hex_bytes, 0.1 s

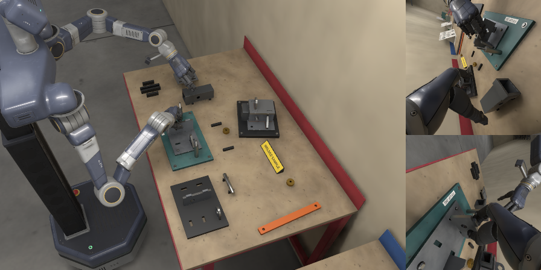R -102 1122 1019, 54 81 22, -33 -3 94, 3, tips 15 37 124, 24 55 126, 6 55 125, -10 43 56, -22 42 51. L -62 1063 1242, 53 83 18, -33 0 94, 96, tips 16 12 123, 24 -106 124, 6 -107 125, -10 -40 66, -21 -39 60. Base. Camera 1197, 0 76 65, 100 0 0

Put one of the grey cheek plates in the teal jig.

8037FB8027DF7F482EFFF800800800800800800800800800800800800800800800800800800800800800000800800800800800800800800800800800800800800800800800800
